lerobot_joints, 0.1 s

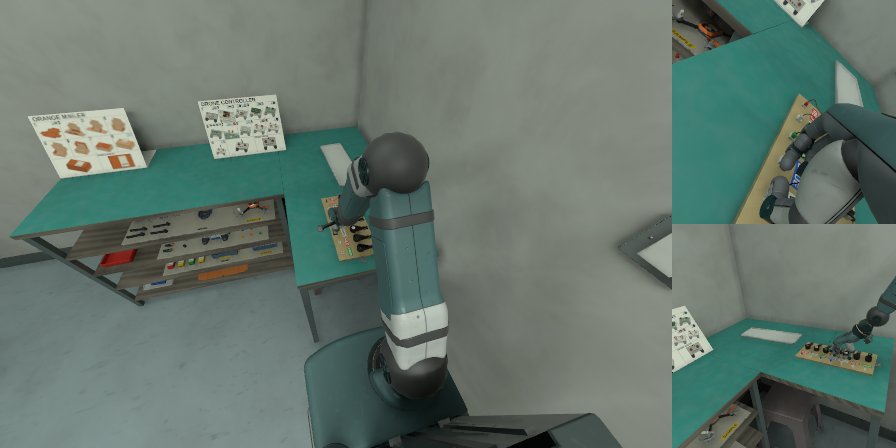R joints 0 32 121 -11 3, 583 18 47, 2 4 -100, 100 -4 2, 3, tips 18 33 105, 19 57 106, 6 44 73. Torso joints 618. Base. Head -14 49. Camera 15 154 746, 64 -16 -75, -25 -97 0
{"j1.pos": -0.1, "j2.pos": 31.6, "j3.pos": 121.4, "j4.pos": -11.4, "j5.pos": 3.4, "grip.pos": 3, "thumb_x.pos": 17.8, "thumb_y.pos": 32.8, "thumb_z.pos": 105.0, "index_x.pos": 19.1, "index_y.pos": 57.1, "index_z.pos": 105.6, "middle_x.pos": 6.3, "middle_y.pos": 43.5, "middle_z.pos": 73.2, "t1.pos": 617.6, "forward.pos": 0.0, "left.pos": 0.0, "turn_left.pos": 0.0, "pan.pos": -14.4, "tilt.pos": 49.0}

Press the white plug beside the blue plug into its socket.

{"j1.pos": -0.1, "j2.pos": 32.5, "j3.pos": 121.3, "j4.pos": -12.1, "j5.pos": 3.4, "grip.pos": 4, "thumb_x.pos": 17.8, "thumb_y.pos": 31.8, "thumb_z.pos": 106.0, "index_x.pos": 18.1, "index_y.pos": 62.1, "index_z.pos": 107.6, "middle_x.pos": 6.3, "middle_y.pos": 43.5, "middle_z.pos": 74.2, "t1.pos": 617.6, "forward.pos": 0.0, "left.pos": 0.0, "turn_left.pos": 0.0, "pan.pos": -14.4, "tilt.pos": 49.0}
